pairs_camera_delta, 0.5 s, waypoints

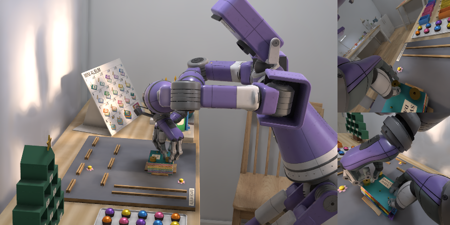R -10 134 1957, 3 100 -4, -96 2 -27, 13, tips 15 33 124, 23 61 125, 6 61 125, -10 41 66. L 1 161 1866, -5 96 28, -73 -23 65, 15, tips 17 -29 124, 24 -60 126, 6 -59 125, -10 -43 56. Base. Camera 763, 6 -96 -28

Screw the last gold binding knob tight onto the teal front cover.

R: position x=+0 y=+3 z=+1 rotation rx=+0.0 ry=+0.1 rz=-0.3 grip=+2 thumb thumb_x=+0 thumb_y=+0 thumb_z=+0 middle middle_x=+0 middle_y=+4 middle_z=+2 ring ring_x=+0 ring_y=+0 ring_z=+0 | L: position x=-1 y=+0 z=+0 rotation rx=+0.0 ry=-0.4 rz=+0.4 grip=-15 thumb thumb_x=-1 thumb_y=-4 thumb_z=-1 index index_x=-1 index_y=+4 index_z=-1 middle middle_x=+0 middle_y=+2 middle_z=-1 ring ring_x=+0 ring_y=-1 ring_z=+0 | base forward=+0 left=+0 turn_left=+0.0
